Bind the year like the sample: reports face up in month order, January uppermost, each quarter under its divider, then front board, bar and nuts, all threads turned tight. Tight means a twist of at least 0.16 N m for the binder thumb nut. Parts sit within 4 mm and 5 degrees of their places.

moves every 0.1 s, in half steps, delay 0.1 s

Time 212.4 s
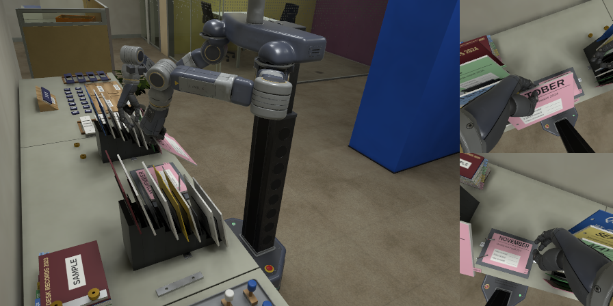C530 R423635546553584489418547468015t518556617i522591626m503581628r490538558l479538555e432625620 L453623495534572561567436538000t522432608i523421627m504423629r490462558l479463555e530570443

R502488604486498522500 L461516563519500468500
R502502604486496522500 L461530561519500468500
R500512604486496522500e605552566 L461546561520502470500e409542543
R500518604486498522500e621556548 L465570555518502474500e423554545
R502520604486498522500e630556520 L471588546516500480500e439566543
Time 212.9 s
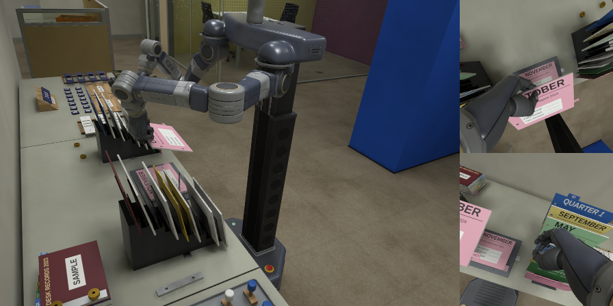C530 R422634575534591477411523461014t518557617i522591626m503581628r490538558l479538555e453637641 L442631512553546571545414522000t522432608i523421627m504423629r490462558l479463555e504579452

R504524602488496522500e628554490 L481594536516500486500e455570539
R504526598488498522500e617548462 L488592528512500490500e467564537
R507540584490498520500e595546426 L492580520508500492500e475552534
R509554564494498514500e568542397 L494560514506500496500e482540528
R511558540498498508500e542528399 L498534506504500498500e490522516
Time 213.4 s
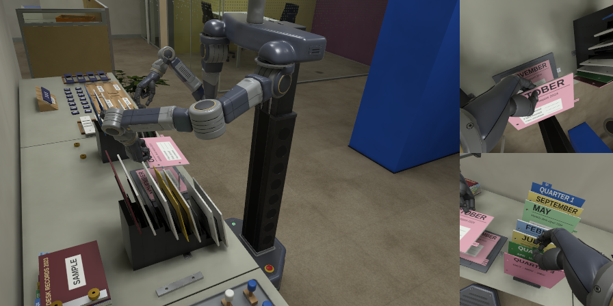C530 R422643600516592465409501459014t518557617i522591626m503581628r490538558l479538555e486652634 L438654521558530576534407511000t522432608i523421627m504423629r490462558l479463555e492596462

R512552520e527514418
R508534508e515506454 L502500500
R506512502
R504500500500500500500
R502498500
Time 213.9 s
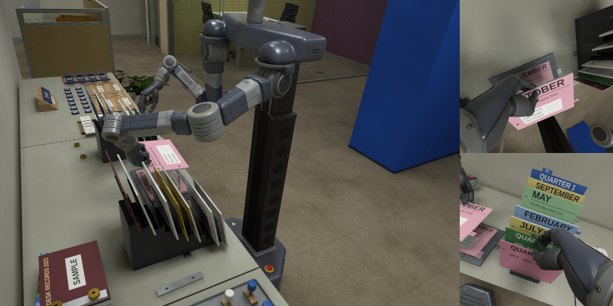C530 R424653604515593465409499458014t518557617i522591626m503581628r490538558l479538555e493656616 L437657521558529576533406510000t522432608i523421627m504423629r490462558l479463555e490598464

hold
hold
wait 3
L502496498
hold
hold
